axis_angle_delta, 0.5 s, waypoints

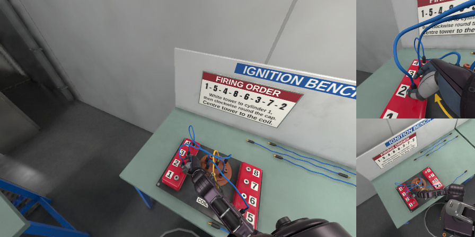R 437 -116 929, 48 54 -69, 74 -67 0, 17, tips 13 19 104, 13 60 105, 5 37 62, -8 34 55, -18 33 50. Base. Camera 129 -20 1568, 68 -15 -71, -22 -98 0

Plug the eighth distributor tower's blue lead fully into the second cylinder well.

position: -0.2 -0.1 0.3; gripper: 0.7; thumb: 0.0 0.7 0.0; index: 0.0 -0.7 0.0; middle: 0.0 0.0 0.0; ring: 0.0 0.0 0.0; little: 0.0 0.0 0.0
